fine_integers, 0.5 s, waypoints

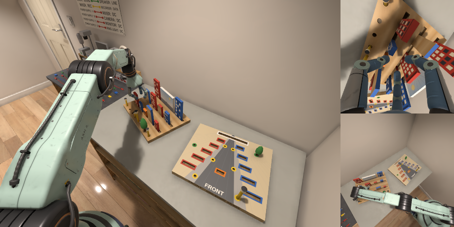R 586 411 137, 17 -8 -98, 93 -32 19, 40, tips 0 -28 147, 24 14 147, -24 14 147. Base. Camera 99 -220 683, 57 47 -67, 62 -79 -3
58633,41097,13671,24271,17232,1441,3995,0,-2797,14689,2423,1362,14664,-2446,1395,14692,0,0,0

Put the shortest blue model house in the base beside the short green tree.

58660,41619,7327,24349,17280,1624,3980,0,-2795,14694,2400,1338,14593,-2432,1398,14697,-3,-5,0
